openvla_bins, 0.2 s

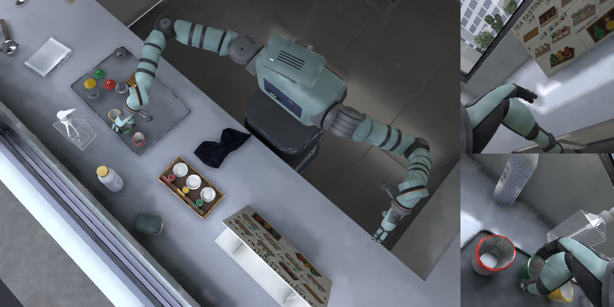R -423 -103 1553, -2 34 94, -89 42 -17, 43, tips 13 13 104, 18 67 105, 3 69 105. L 524 253 1336, -2 34 94, 40 -86 32, 81, tips 13 10 103, 18 -89 104, 3 -89 105. Base. Camera 1479, 2 -34 -94

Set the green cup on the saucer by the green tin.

128 127 127 128 128 128 87 128 128 128 128 128 128 128 128 128 128 128 128 128 128 128 255 128 128 128 128 128 128 128 128 128 128 128 128
